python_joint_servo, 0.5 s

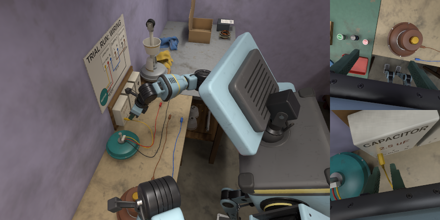R joints 108 36 -74 83 58 -79 48, 692 -235 106, 49 -2 -87, -4 -100 0, 24. L joints 149 61 -87 115 104 -102 55, 453 295 298, 25 0 -97, -1 -100 0, 110. Torso joints 379. Base. Camera 346 452 922, 16 -67 -72, -98 -22 -2
right.servo_j([1.893, 0.626, -1.285, 1.441, 1.021, -1.375, 0.832])
right.gripper.move(0.024)
left.servo_j([2.598, 1.057, -1.518, 2.006, 1.813, -1.773, 0.964])
left.gripper.move(0.110)
torso.move(0.379)
base.move(0.000, 0.000, 0.000)

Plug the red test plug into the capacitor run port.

right.servo_j([1.890, 0.728, -1.259, 1.640, 0.974, -1.588, 1.179])
